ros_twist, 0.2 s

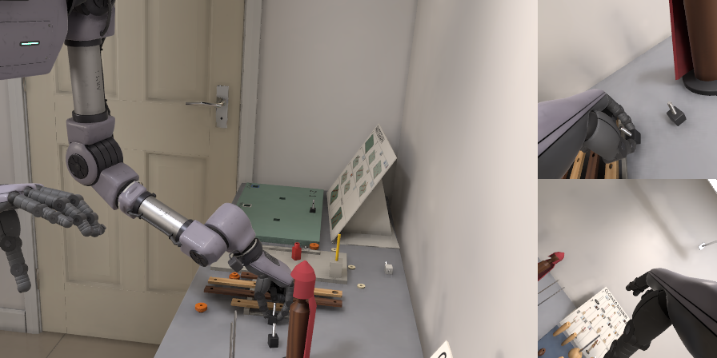R 351 -149 346, 70 8 -71, 60 48 64, 96, tips 15 -12 123, 26 105 124, 5 106 125, -16 106 122, -40 102 103. L 410 366 25, 0 0 -100, -81 -59 0, 3, tips 12 -34 124, 21 -59 125, 5 -44 68, -11 -41 60, -27 -38 55. Base. Camera 896 -641 690, -43 84 -31, 88 47 6

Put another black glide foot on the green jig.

right_twist: {linear: {x: 0.000, y: 0.000, z: 0.000}, angular: {x: 0.00, y: 0.00, z: 0.00}}
right_gripper: {position: 0.096}
right_thumb: {thumb_x: 0.000, thumb_y: 0.000, thumb_z: 0.000}
right_index: {index_x: 0.000, index_y: 0.000, index_z: 0.000}
right_middle: {middle_x: 0.000, middle_y: 0.000, middle_z: 0.000}
right_ring: {ring_x: 0.000, ring_y: 0.000, ring_z: 0.000}
right_little: {little_x: 0.000, little_y: 0.000, little_z: 0.000}
left_twist: {linear: {x: 0.000, y: 0.000, z: 0.060}, angular: {x: 0.00, y: 0.00, z: 0.00}}
left_gripper: {position: 0.000}
left_thumb: {thumb_x: 0.000, thumb_y: 0.000, thumb_z: 0.000}
left_index: {index_x: 0.000, index_y: 0.000, index_z: 0.000}
left_middle: {middle_x: 0.000, middle_y: 0.000, middle_z: -0.007}
left_ring: {ring_x: 0.000, ring_y: -0.003, ring_z: -0.008}
left_little: {little_x: 0.000, little_y: -0.002, little_z: -0.007}
cmd_vel: {linear: {x: 0.000, y: 0.000}, angular: {z: 0.00}}
